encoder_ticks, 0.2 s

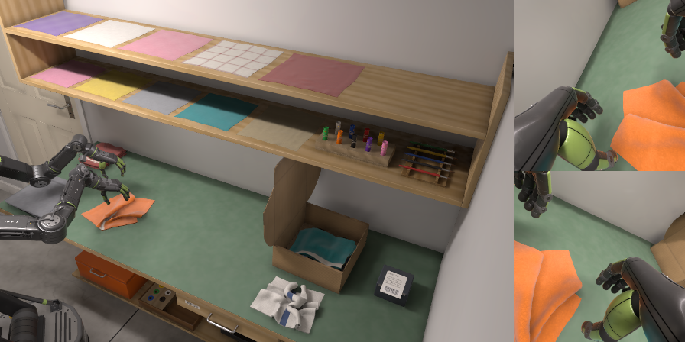R joints 76 12 -79 87 38 -78 64, 563 49 149, 8 0 -100, 98 18 8, 60, tips 15 10 124, 21 85 126, 4 84 125, -12 85 121, -28 87 109. L joints 37 22 -13 102 25 -90 12, 568 233 153, 9 -4 -100, -99 11 -9, 59, tips 15 -10 124, 21 -84 125, 4 -84 125, -13 -84 122, -28 -87 109. Torso joints 441. Base. Camera 644 -1592 1384, 27 77 -58, 94 -33 0
2909,2185,1144,3039,2484,1164,2780,60,15,10,124,21,85,126,4,84,125,-12,85,121,-28,87,109,2471,2298,1903,3208,2336,1020,2183,59,15,-10,124,21,-84,125,4,-84,125,-13,-84,122,-28,-87,109,441,0,0,2048

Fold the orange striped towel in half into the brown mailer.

2908,2189,1146,3038,2485,1168,2777,60,15,10,124,21,84,126,4,84,125,-12,86,121,-28,88,110,2475,2294,1899,3204,2332,1020,2185,59,15,-10,124,21,-84,125,4,-83,125,-13,-84,122,-28,-87,109,442,27,-30,2048
